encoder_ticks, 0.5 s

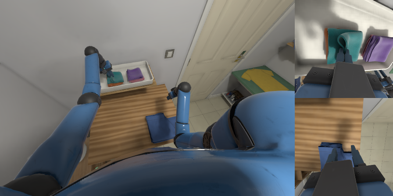R joints 20 5 116 10 -103 -27, 491 -327 1063, 34 6 -94, 18 -98 0, 45. L joints -5 58 51 14 -101 9, 739 110 1187, 10 -25 -96, 0 -97 25, 6. Torso joints 837. Base. Camera 98 -18 1749, 53 -14 -84, -26 -97 0
2279,2100,3370,2165,876,1746,45,1996,2704,2625,2208,896,2151,6,837,0,0,2048

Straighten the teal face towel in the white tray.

2279,2100,3370,2165,876,1746,45,1991,2708,2665,2215,870,2166,6,837,0,0,2048
